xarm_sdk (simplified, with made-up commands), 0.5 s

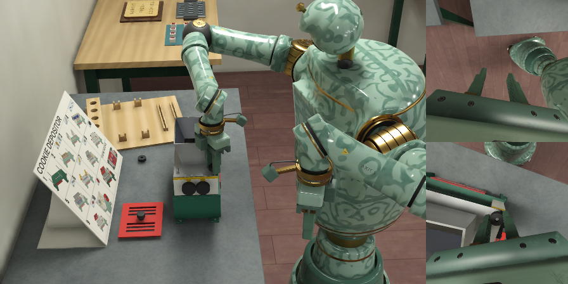R 382 -110 170, 0 0 -100, -26 97 0, 25. L 312 348 327, -1 0 -100, -52 -85 0, 42. Base. Camera 734 1142 1125, -23 -80 -56, -96 29 -2
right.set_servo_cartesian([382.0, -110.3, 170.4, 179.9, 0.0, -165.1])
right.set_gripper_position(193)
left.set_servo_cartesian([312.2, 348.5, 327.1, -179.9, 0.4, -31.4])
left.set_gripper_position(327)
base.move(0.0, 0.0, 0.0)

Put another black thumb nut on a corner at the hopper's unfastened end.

right.set_servo_cartesian([382.0, -111.6, 166.1, 180.0, 0.0, -206.2])
right.set_gripper_position(124)
left.set_servo_cartesian([312.0, 348.1, 327.3, -179.9, 0.4, -31.4])
base.move(-0.1, -0.1, 0.0)
